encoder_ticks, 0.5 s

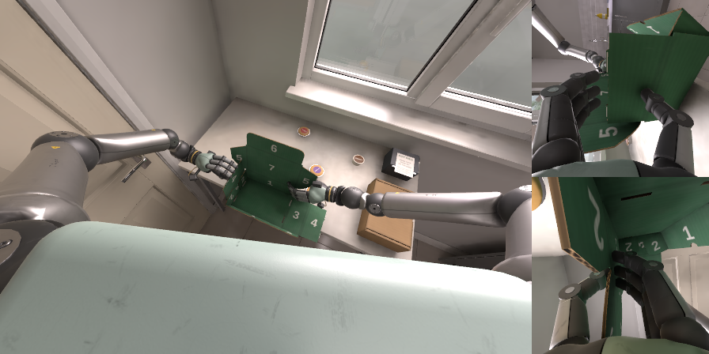R joints 63 51 -125 101 18 14 -32, 446 -60 86, 26 88 -40, -95 31 8, 0, tips 0 -18 142, 23 -4 144, 0 -3 143, -23 -4 143. L joints 63 47 -106 66 -39 77 11, 450 188 136, -30 -94 -17, 5 17 -98, 60, tips 0 40 145, 23 -38 146, 0 -37 146, -23 -38 147. Torso joints 896. Base. Head 7 61. Camera 119 7 755, 48 6 -88, 12 -99 0
2766,2624,630,3199,2256,2211,1687,0,0,-18,142,23,-4,144,0,-3,143,-23,-4,143,2762,2585,847,2797,1603,2919,2177,60,0,40,145,23,-38,146,0,-37,146,-23,-38,147,896,0,0,2048,2124,2743

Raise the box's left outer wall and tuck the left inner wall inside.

2756,2617,627,3192,2253,2210,1689,0,0,5,131,23,-15,138,0,-11,139,-23,-12,138,2741,2591,867,2815,1606,2914,2180,60,0,40,145,23,-38,147,0,-38,146,-23,-38,147,895,0,0,2048,2124,2743
